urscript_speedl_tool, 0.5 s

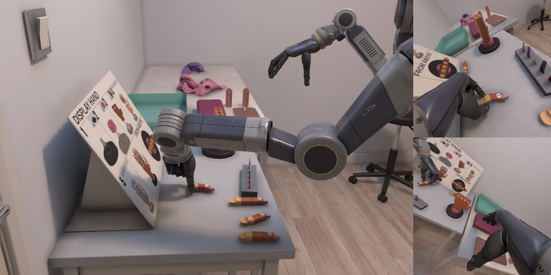R 270 273 1160, -19 98 1, -98 -20 8, 96, tips 15 -12 123, 21 106 124, 4 106 125, -13 107 122, -28 104 102. L -38 474 825, 17 99 2, 13 0 -99, 6, tips 15 -31 124, 15 -60 126, 6 -44 70, -10 -40 62, -21 -40 55. Base. Camera 494, 0 38 92, 100 0 0

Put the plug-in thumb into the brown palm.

speedl(in_tool([0.000, 0.000, 0.000, 0.00, 0.00, 0.00]), a=5) # right
rq_move(0) # right
set_thumb([0.000, 0.000, 0.000]) # right
set_index([0.000, 0.000, 0.000]) # right
set_middle([0.000, 0.000, 0.000]) # right
set_ring([0.000, 0.000, 0.000]) # right
set_little([0.000, 0.000, 0.000]) # right
speedl(in_tool([0.057, -0.070, -0.102, 0.02, -0.41, 0.03]), a=5) # left
rq_move(255) # left
set_thumb([0.000, 0.000, 0.000]) # left
set_index([0.000, 0.000, 0.000]) # left
set_middle([0.000, 0.000, -0.009]) # left
set_ring([0.000, -0.002, -0.006]) # left
set_little([-0.001, -0.001, -0.005]) # left
set_base([0.000, 0.000, 0.000])
